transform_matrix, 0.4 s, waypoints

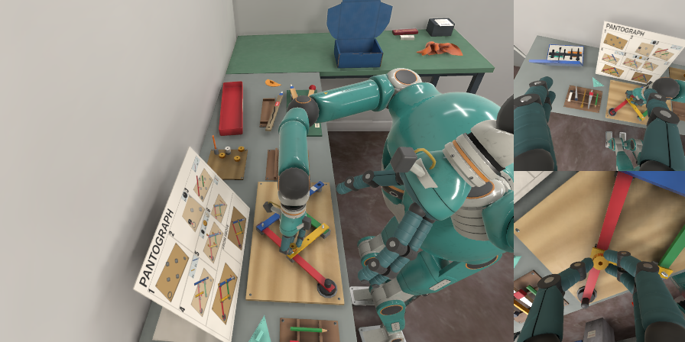R 446 158 69, 0 2 -100, -53 -85 -2, 14, tips 0 -17 145, 12 14 147, -12 15 147. L 378 376 434, 68 -2 -74, 3 -100 6, 126, tips 0 75 145, 12 -74 147, -12 -74 147. Base. Camera 505 652 809, 3 -73 -68, -100 2 -6
right matrix: 0.851 -0.526 0.004 0.446 -0.526 -0.851 0.016 0.158 -0.005 -0.016 -1.000 0.069; gripper: 0.014; thumb: 0.000 -0.017 0.145; index: 0.012 0.014 0.147; middle: -0.012 0.015 0.147
left matrix: 0.735 0.034 0.678 0.378 0.064 -0.998 -0.020 0.376 0.675 0.058 -0.735 0.434; gripper: 0.126; thumb: 0.000 0.075 0.145; index: 0.012 -0.074 0.147; middle: -0.012 -0.074 0.147
base: 0.000 0.000 0.000

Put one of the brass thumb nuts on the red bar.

right matrix: 0.851 -0.526 0.005 0.444 -0.526 -0.850 0.017 0.160 -0.005 -0.017 -1.000 0.065; gripper: 0.000; thumb: 0.000 -0.006 0.141; index: 0.012 0.006 0.144; middle: -0.012 0.006 0.144
left matrix: 0.731 0.032 0.682 0.378 0.065 -0.998 -0.024 0.376 0.679 0.062 -0.731 0.435
